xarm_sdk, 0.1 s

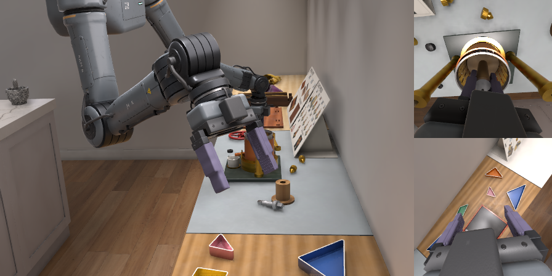R 407 -597 476, 39 -38 -84, -70 -72 0, 94. L 399 599 168, -1 -1 -100, -26 -97 1, 30. Base. Camera 446 -1285 758, -13 94 -30, 99 12 -5
right.set_servo_cartesian([406.6, -596.8, 475.6, -180.0, -32.9, -44.0])
right.set_gripper_position(850)
left.set_servo_cartesian([399.4, 599.1, 167.5, 179.5, 0.3, -15.1])
left.set_gripper_position(270)
base.move(0.0, 0.0, 0.0)

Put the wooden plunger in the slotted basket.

right.set_servo_cartesian([406.6, -596.7, 475.4, -180.0, -32.9, -44.0])
left.set_servo_cartesian([399.7, 598.9, 165.7, 179.6, 0.2, -15.1])
left.set_gripper_position(433)
